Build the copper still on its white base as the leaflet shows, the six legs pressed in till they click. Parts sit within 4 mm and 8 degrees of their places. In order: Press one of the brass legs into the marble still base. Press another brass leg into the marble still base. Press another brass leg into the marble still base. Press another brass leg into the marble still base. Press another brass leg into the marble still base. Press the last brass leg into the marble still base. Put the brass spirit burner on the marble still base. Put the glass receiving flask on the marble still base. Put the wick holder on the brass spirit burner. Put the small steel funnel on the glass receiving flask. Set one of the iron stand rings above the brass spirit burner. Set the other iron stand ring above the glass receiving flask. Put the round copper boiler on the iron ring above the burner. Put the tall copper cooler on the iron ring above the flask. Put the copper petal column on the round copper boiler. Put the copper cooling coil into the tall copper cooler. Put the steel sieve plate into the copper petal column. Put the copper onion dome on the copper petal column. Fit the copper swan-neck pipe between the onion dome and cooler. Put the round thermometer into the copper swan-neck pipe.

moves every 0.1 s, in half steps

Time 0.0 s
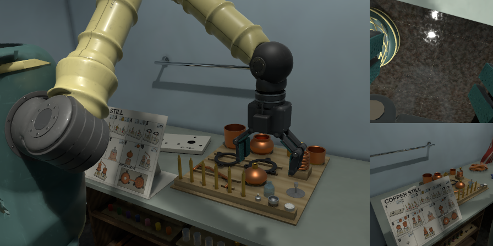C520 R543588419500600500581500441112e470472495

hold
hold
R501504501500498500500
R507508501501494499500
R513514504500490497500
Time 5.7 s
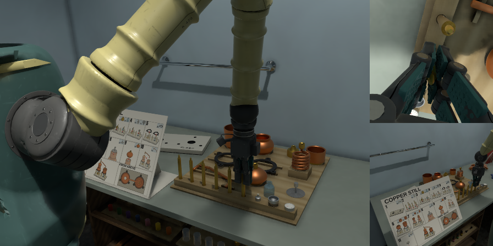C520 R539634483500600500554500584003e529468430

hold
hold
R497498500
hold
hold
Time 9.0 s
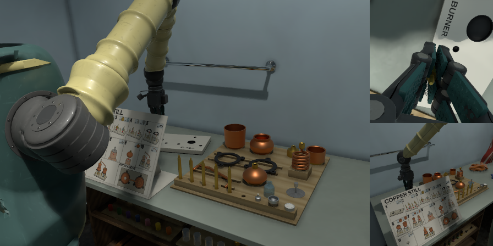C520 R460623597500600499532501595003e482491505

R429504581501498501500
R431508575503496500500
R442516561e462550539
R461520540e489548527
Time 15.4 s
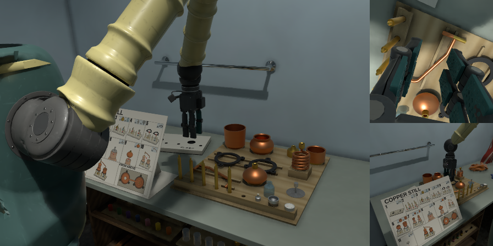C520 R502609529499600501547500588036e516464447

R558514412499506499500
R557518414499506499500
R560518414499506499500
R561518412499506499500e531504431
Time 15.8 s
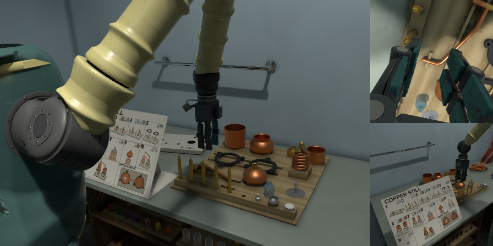C520 R515613510500600500551500586036e522463433

R557518414499506499500e531506431
R556520418e523506437
R544524437499504499500e515508460
R529526459e512508484
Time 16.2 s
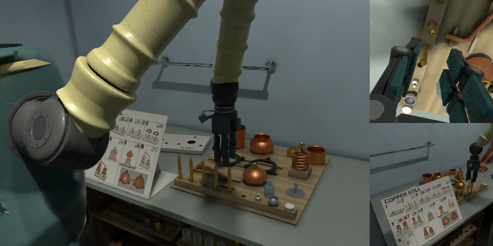C520 R526617494500600501554500584036e528465419

R515516481e504502501
Re499500504
hold
hold
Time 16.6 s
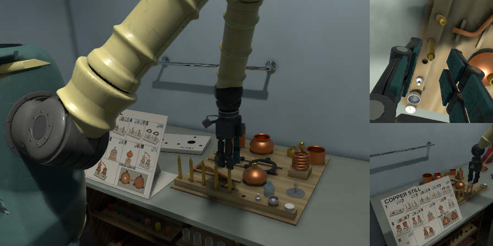C520 R529620490500600500555500584036e529465419

hold
hold
R499500501
hold
R499500501
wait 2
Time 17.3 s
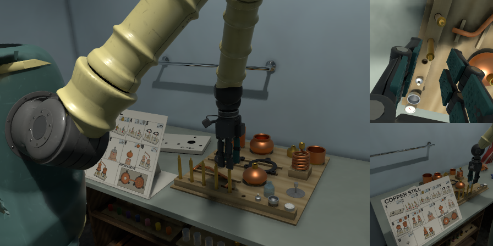C520 R529620490500600500555500584036e528465419

R500516500
R499534499
R500546500
R500546500
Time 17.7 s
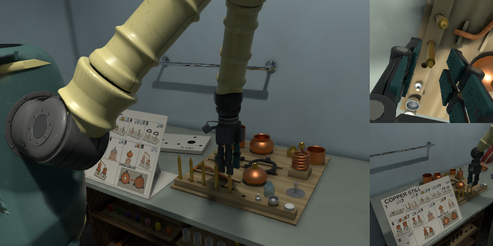C520 R529626490500600500555500584036e529468425

R499540499
R499530499501500501500
R500516500
hold
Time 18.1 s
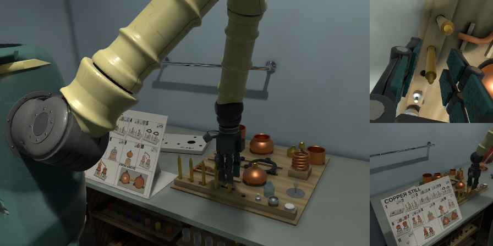C520 R529633490499600500555500584036e531471430

hold
R497498500500500500464
hold
hold
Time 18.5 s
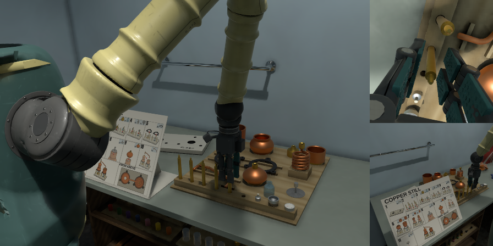C520 R529633490499600500555500584017e531471430

hold
hold
hold
hold
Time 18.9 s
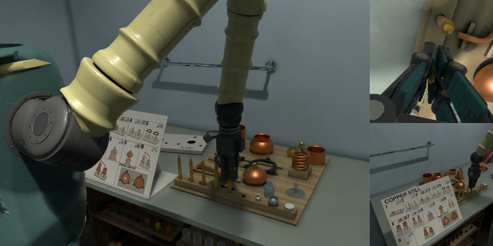C520 R529633490500600500555500584004e531471431

hold
R499478501
R497454503
R495436512500500500500
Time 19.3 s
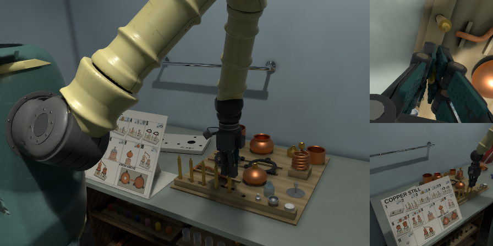C520 R529628490500600500555500584003e530469427

R494432527
R487448556500498500500
R480474582500496500500
R475494599499494501500
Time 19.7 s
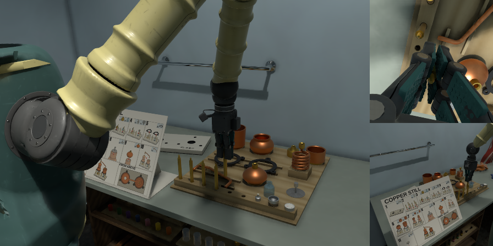C520 R526618498500600500554500584003e527466427

R472502605500494500500e501524576
R471506603503494500500e495526579
R469506602503496500500e489526580
R468506603503496500500
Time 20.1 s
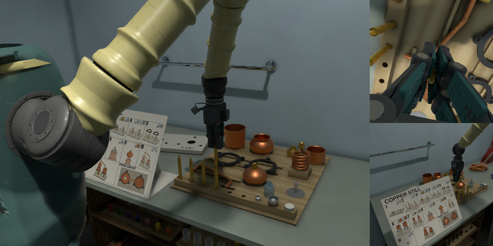C520 R519619524500600499550501587003e526471444

R465506604500494500500
R464506602500494500500
R462506601503494500500
R461506599503494500500
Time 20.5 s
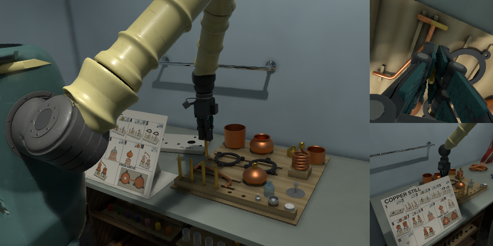C520 R511620546499600499546501589003e521477462

R458506600
R458506600501496499500
R456506598501494499500e475540569
R454506598503494500500e475542566
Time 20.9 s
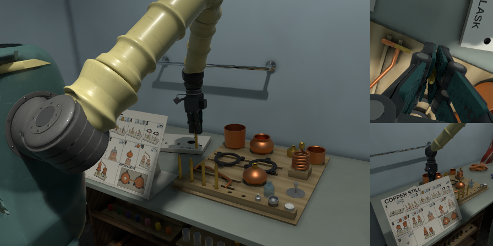C520 R503621566500600499543501590003e515485478

R453506596503494500500
R449506597501494501500
R448506596500494500500
R446508594501494499500
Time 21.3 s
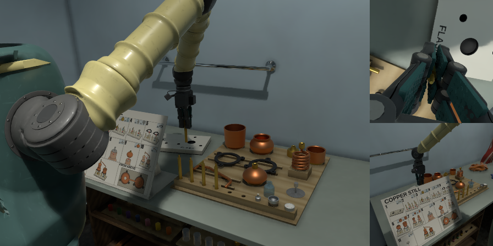C520 R491623589499600499539502592003e507495493

R446508594
R445506593503496500500
R443506592503494500500e453556557
R442506590501494499500e449562556
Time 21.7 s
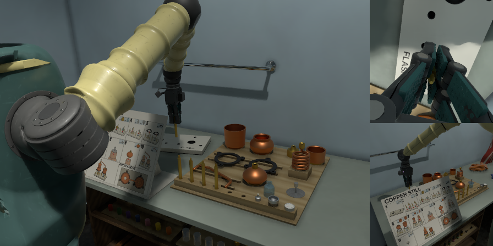C520 R478624610499600499535501594003e496506507

R440506589501494499500
R439508588
R441510582503496500500
R455520562503496500500
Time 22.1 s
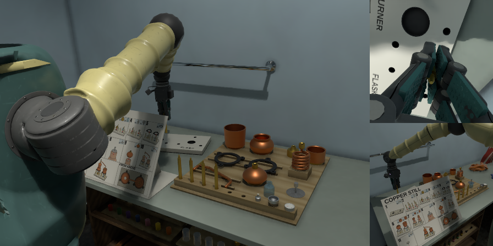C520 R465626629499600499532501595003e482522519

R473528538501496499500
R489520517
hold
hold
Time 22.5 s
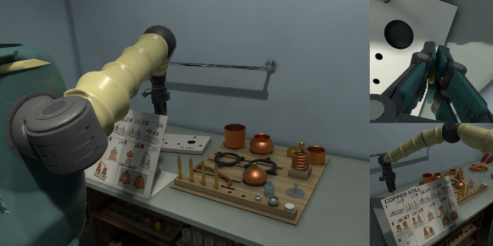C520 R461630634500600499530501595003e477529523

hold
hold
hold
R499502501
R500506503
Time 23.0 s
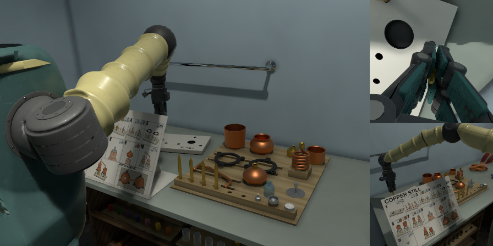C520 R461630634500600500530501595003e476529523

R500514500
R500520500
R500522500
R500522500
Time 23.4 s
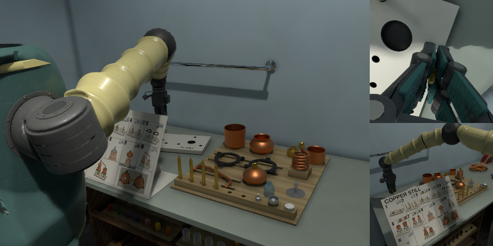C520 R461634634500600499530501595003e476531524

R500520500
R500522500
R500524503500500500500
R499522501
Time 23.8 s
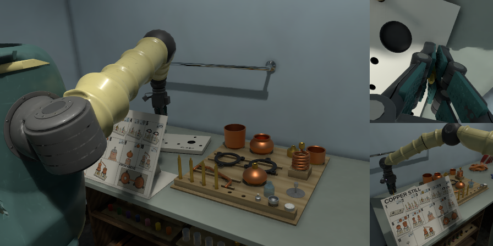C520 R461635634500600500530500595003e476532524

R500510503
R500496503
R500494503
hold
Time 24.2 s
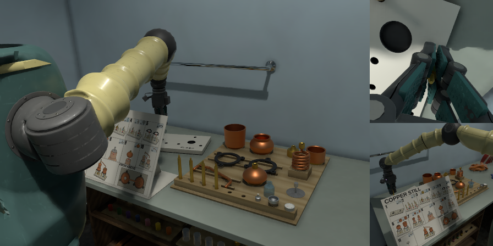C520 R461635634500600500530500595003e476531524

hold
R500496503500500500524
R501500501
hold
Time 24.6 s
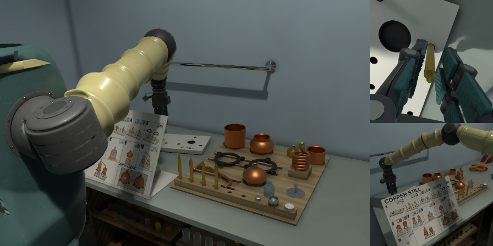C520 R462635634500600500530500595023e476531524

hold
hold
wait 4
R499498499
hold
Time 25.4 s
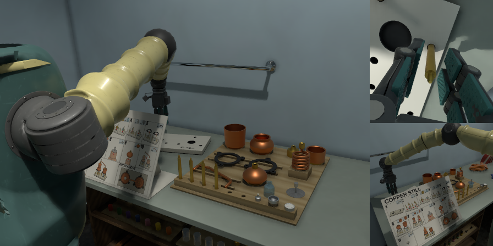C520 R462635634500600500530500595030e476531524

hold
hold
R500476500
R501450499500500500506
R501434496e509460487
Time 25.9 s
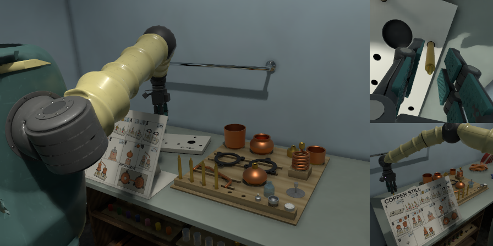C520 R462630634500600500530500595031e476528523

R504434487e515456484
R515448465500502500500e530438470
R524468438500504500500
R536480416500506500500
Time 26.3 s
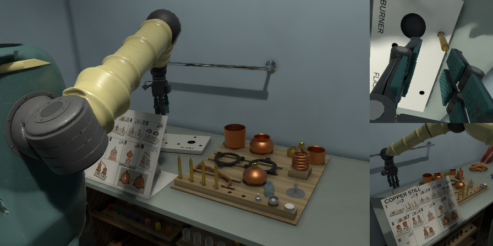C520 R465619627500600501532499595036e483514517

R541492402499506501500
R542498398499506501500
R543500396499506501500
R542498398499506501500e552444437
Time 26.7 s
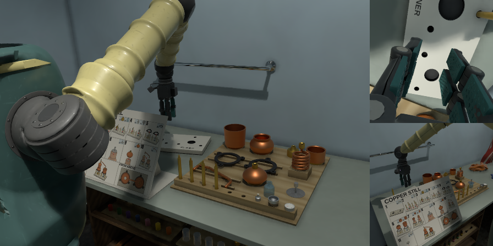C520 R474618605500600501536499593036e494498503

R542498398497506500500e550450437
R543498396497506500500
R542500395497506500500
R541500396497506500500
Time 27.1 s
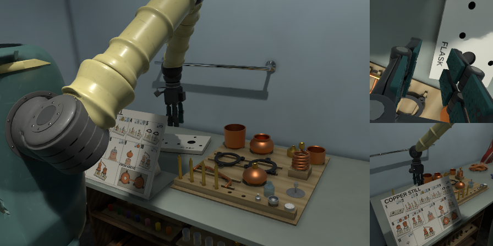C520 R483618582500600501540499592036e504486489

R542498398499506501500
R544498399499506501500
R543500396497506500500
R543500396497506500500e532468432
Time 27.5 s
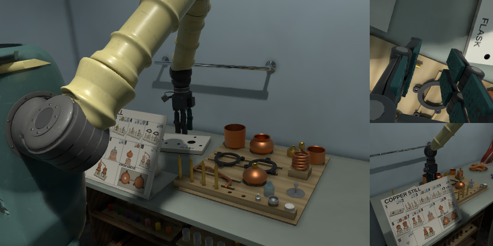C520 R492617560499600501544500590036e510476474

R542498398499506499500e532470429
R542498398500506500500e528470428
R542498398499506501500e522472428
R541498399497506500500e522474428
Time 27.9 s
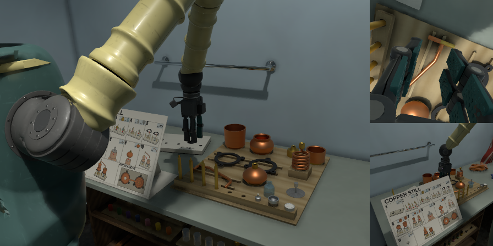C520 R502617537499600501548499587036e516469458

R541500399499506499500
R542500398499506499500
R541498399497506500500
R541498399497506500500
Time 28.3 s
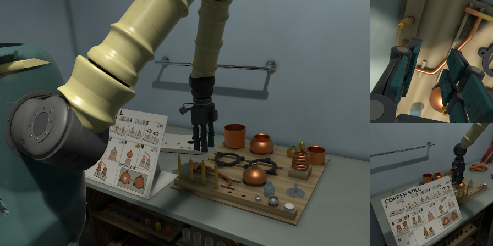C520 R511617515499600501552500585036e520464441

R539502403
R532512424499504499500e513496447
R522518449e512504473
R512514475e504502493
